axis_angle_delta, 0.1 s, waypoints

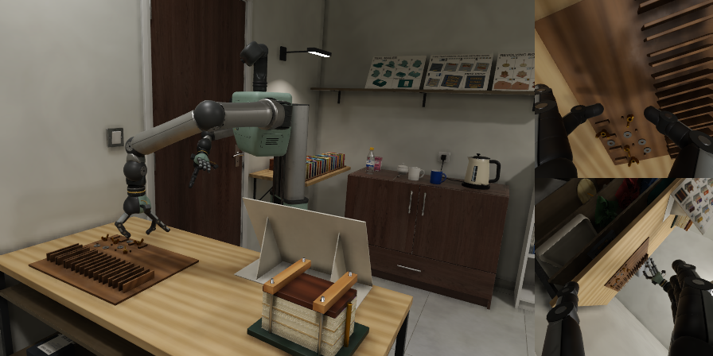R 280 -223 201, 34 76 -56, -31 65 69, 126, tips 0 -76 145, 23 74 147, 0 74 147, -23 74 147. L 608 254 104, -1 2 -100, 97 23 0, 53, tips 0 36 133, 23 -99 132, 0 -34 134, -23 -101 131. Base. Camera 718 1585 592, -40 -89 -21, -91 40 4

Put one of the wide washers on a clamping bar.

right position: 0.0 0.0 0.0; rotation: -0.13 0.32 0.94 0.4; thumb: 0.0 0.0 0.0; index: 0.0 -0.1 0.0; middle: 0.0 0.0 0.0; ring: 0.0 0.0 0.0
left position: 3.6 -8.4 -2.1; rotation: -0.02 -0.02 -1.00 15.4; gripper: 3.6; thumb: 0.0 -1.0 -0.4; index: 0.0 -0.4 -0.4; middle: 0.0 0.8 -0.4; ring: 0.0 -0.1 -0.1
base: 0.0 0.0 0.0
